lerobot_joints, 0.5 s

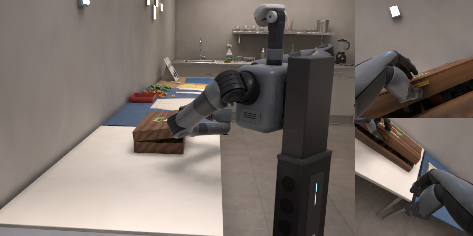R joints 32 110 -38 119 116 -39 -17, 516 -364 1021, 1 1 -100, 81 58 1, 35, tips 17 21 124, 26 73 125, 6 72 125, -13 40 67. L joints 50 19 -81 95 -31 -108 118, 574 -27 979, 77 12 -63, -52 -47 -71, 33, tips 17 -22 123, 26 -71 125, 6 -71 125, -13 -40 67. Torso joints 661. Base. Camera -875 1375 1415, 72 -67 -21, -68 -73 1
{"right_j1.pos": 32.2, "right_j2.pos": 110.0, "right_j3.pos": -38.3, "right_j4.pos": 119.0, "right_j5.pos": 115.8, "right_j6.pos": -39.4, "right_j7.pos": -17.0, "right_grip.pos": 36, "right_thumb_x.pos": 16.8, "right_thumb_y.pos": 21.3, "right_thumb_z.pos": 123.6, "right_index_x.pos": 25.9, "right_index_y.pos": 72.6, "right_index_z.pos": 124.7, "right_middle_x.pos": 5.6, "right_middle_y.pos": 72.5, "right_middle_z.pos": 124.6, "right_ring_x.pos": -13.1, "right_ring_y.pos": 40.0, "right_ring_z.pos": 66.5, "left_j1.pos": 50.0, "left_j2.pos": 19.2, "left_j3.pos": -80.8, "left_j4.pos": 94.6, "left_j5.pos": -31.3, "left_j6.pos": -107.5, "left_j7.pos": 117.7, "left_grip.pos": 34, "left_thumb_x.pos": 17.2, "left_thumb_y.pos": -21.7, "left_thumb_z.pos": 123.3, "left_index_x.pos": 25.8, "left_index_y.pos": -71.5, "left_index_z.pos": 124.9, "left_middle_x.pos": 5.6, "left_middle_y.pos": -70.9, "left_middle_z.pos": 125.0, "left_ring_x.pos": -13.1, "left_ring_y.pos": -40.2, "left_ring_z.pos": 66.9, "t1.pos": 660.8, "forward.pos": 0.0, "left.pos": 0.0, "turn_left.pos": 0.0}

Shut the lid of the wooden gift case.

{"right_j1.pos": 32.2, "right_j2.pos": 110.0, "right_j3.pos": -38.4, "right_j4.pos": 119.0, "right_j5.pos": 115.7, "right_j6.pos": -39.3, "right_j7.pos": -16.9, "right_grip.pos": 36, "right_thumb_x.pos": 16.9, "right_thumb_y.pos": 21.6, "right_thumb_z.pos": 123.6, "right_index_x.pos": 25.6, "right_index_y.pos": 71.8, "right_index_z.pos": 124.6, "right_middle_x.pos": 5.6, "right_middle_y.pos": 72.0, "right_middle_z.pos": 124.5, "right_ring_x.pos": -13.2, "right_ring_y.pos": 40.5, "right_ring_z.pos": 66.3, "left_j1.pos": 46.0, "left_j2.pos": 16.3, "left_j3.pos": -79.9, "left_j4.pos": 89.7, "left_j5.pos": -37.7, "left_j6.pos": -105.8, "left_j7.pos": 116.3, "left_grip.pos": 34, "left_thumb_x.pos": 17.0, "left_thumb_y.pos": -23.2, "left_thumb_z.pos": 122.9, "left_index_x.pos": 25.7, "left_index_y.pos": -71.7, "left_index_z.pos": 124.9, "left_middle_x.pos": 5.6, "left_middle_y.pos": -71.9, "left_middle_z.pos": 125.0, "left_ring_x.pos": -13.2, "left_ring_y.pos": -40.2, "left_ring_z.pos": 67.0, "t1.pos": 661.2, "forward.pos": 0.0, "left.pos": 0.0, "turn_left.pos": 0.0}
